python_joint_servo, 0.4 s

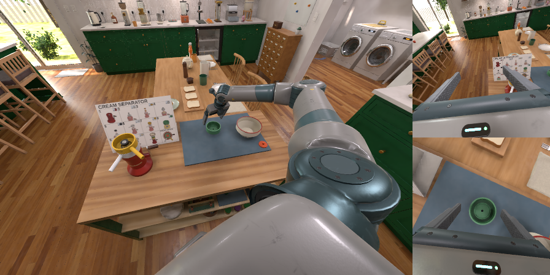R joints 70 65 -87 94 -114 59 43, 661 -495 113, 36 -5 -93, -14 -99 0, 120. L joints 87 69 -38 132 77 -85 -136, 562 321 616, 85 -23 -47, -28 -96 -3, 128. Torso joints 779. Base. Head -36 48. Camera 118 -47 722, 54 -39 -75, -59 -81 0
right.servo_j([1.230, 1.140, -1.524, 1.640, -1.993, 1.031, 0.759])
right.gripper.move(0.120)
left.servo_j([1.515, 1.198, -0.659, 2.312, 1.341, -1.478, -2.379])
left.gripper.move(0.128)
torso.move(0.779)
base.move(0.000, 0.000, 0.000)
head.move(-0.627, 0.839)

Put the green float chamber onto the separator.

right.servo_j([1.183, 1.128, -1.536, 1.600, -2.026, 0.974, 0.773])
left.servo_j([1.515, 1.199, -0.659, 2.313, 1.341, -1.477, -2.378])
head.move(-0.625, 0.838)
